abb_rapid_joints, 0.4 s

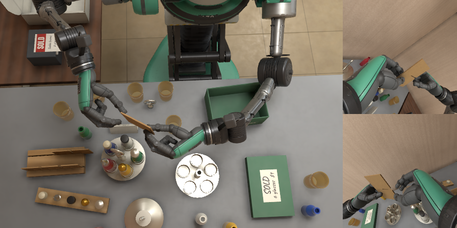R joints 17 81 28 124 84 -56 88, 523 -274 390, 44 77 -47, 87 -50 0, 15, tips 15 32 125, 24 62 126, 6 62 126, -10 41 64, -22 39 60. L joints 75 1 -36 75 92 -50 50, 564 -196 379, -47 -88 -1, -88 47 4, 0, tips 15 -40 124, 24 -54 125, 6 -53 125, -10 -43 56, -22 -41 51. Torso joints 171. Base. Camera 758 -156 1182, -28 2 -96, 4 100 1
T_ROB_R: MoveAbsJ [16.7,81.0,28.0,123.7,84.0,-55.5,88.0], vmax, fine, tool0;
T_ROB_R: g_MoveTo 14.6;
T_ROB_R: Set_thumb [15.3,32.0,124.7];
T_ROB_R: Set_index [24.0,61.5,125.6];
T_ROB_R: Set_middle [5.8,61.6,125.7];
T_ROB_R: Set_ring [-10.2,40.7,64.3];
T_ROB_R: Set_little [-21.6,38.7,59.6];
T_ROB_L: MoveAbsJ [74.7,0.7,-36.4,74.7,92.2,-50.2,50.3], vmax, fine, tool0;
T_ROB_L: g_MoveTo 0.0;
T_ROB_L: Set_thumb [15.1,-40.2,123.8];
T_ROB_L: Set_index [23.8,-54.0,124.9];
T_ROB_L: Set_middle [5.8,-52.9,125.0];
T_ROB_L: Set_ring [-9.7,-43.0,55.8];
T_ROB_L: Set_little [-21.9,-41.3,50.9];
Set_torso [171.4];
Set_base [0.0,0.0,0.0];

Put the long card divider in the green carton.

T_ROB_R: MoveAbsJ [11.1,68.1,34.3,116.2,85.7,-60.7,67.4], vmax, fine, tool0;
T_ROB_R: g_MoveTo 14.7;
T_ROB_R: Set_thumb [15.4,32.2,124.8];
T_ROB_R: Set_index [24.0,61.6,125.6];
T_ROB_R: Set_middle [5.8,61.4,125.7];
T_ROB_R: Set_ring [-10.2,40.7,66.0];
T_ROB_R: Set_little [-21.0,38.9,59.2];
T_ROB_L: MoveAbsJ [76.6,2.8,-34.2,71.2,96.7,-58.5,38.8], vmax, fine, tool0;
T_ROB_L: Set_thumb [16.2,-53.6,118.7];
T_ROB_L: Set_index [22.2,-47.7,122.4];
T_ROB_L: Set_middle [5.4,-47.2,122.5];
T_ROB_L: Set_ring [-9.8,-42.4,55.9];
T_ROB_L: Set_little [-21.4,-40.9,51.7];
